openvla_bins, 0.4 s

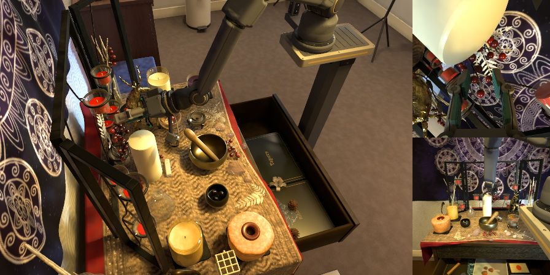R -228 -54 803, -93 27 27, -26 7 -96, 37. Camera 784, 0 -64 -77

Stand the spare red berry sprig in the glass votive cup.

124 134 136 123 132 127 64
